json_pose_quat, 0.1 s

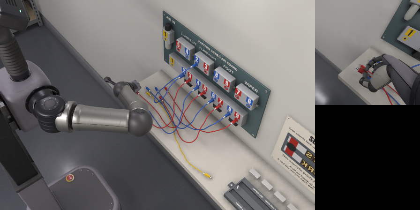R 446 3 64, -7 43 -90, 99 12 -2, 1, tips 16 28 91, 17 46 92, 5 38 53, -9 36 47. Base. Camera -62 -953 1269, 36 52 -77, 80 -60 -4
{"arm": {"position": [0.446, 0.003, 0.064], "rotation": [0.173, -0.648, -0.728, -0.141], "gripper": 0.001, "thumb": [0.016, 0.028, 0.091], "index": [0.017, 0.046, 0.092], "middle": [0.005, 0.038, 0.053], "ring": [-0.009, 0.036, 0.047]}, "base": [0.000, 0.000, 0.000]}

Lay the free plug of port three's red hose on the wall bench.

{"arm": {"position": [0.440, -0.016, 0.100], "rotation": [0.173, -0.717, -0.659, -0.150], "gripper": 0.000, "thumb": [0.017, 0.040, 0.084], "index": [0.018, 0.036, 0.085], "middle": [0.005, 0.038, 0.052], "ring": [-0.009, 0.036, 0.048]}}
